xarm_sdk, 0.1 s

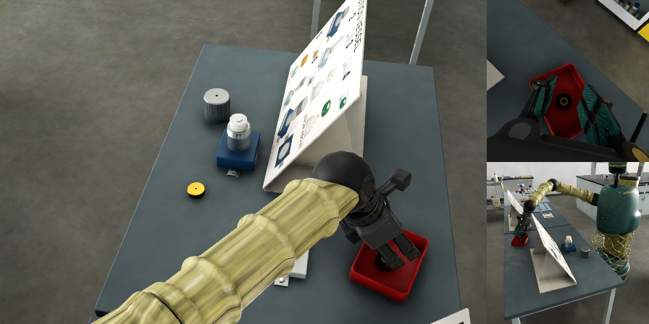R 1051 -135 62, 54 4 -84, 8 -100 0, 48. Base. Camera 692 -586 794, 15 68 -72, 98 -22 0
arm.set_servo_cartesian([1050.8, -135.4, 62.2, 180.0, -32.7, 4.7])
arm.set_gripper_position(367)
base.move(0.0, 0.0, 0.0)

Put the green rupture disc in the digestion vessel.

arm.set_servo_cartesian([1029.0, -129.0, 84.7, 180.0, -32.6, 5.1])
arm.set_gripper_position(390)
base.move(0.1, 0.0, 0.0)
